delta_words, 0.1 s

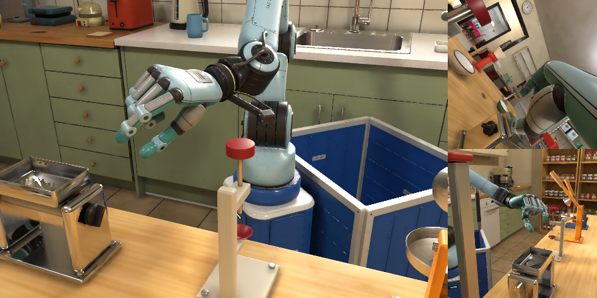R -135 263 607, -71 63 -31, -29 -66 -69, 34, tips 17 20 148, 18 92 149, 7 51 89, -12 48 79, -25 46 71. Camera 1279, -1 41 91, 100 1 0

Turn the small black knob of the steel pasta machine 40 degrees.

R right 2 up 7 away 1 tipaway 0 close 1t500500500i500500500m500500500r500500500l500500500
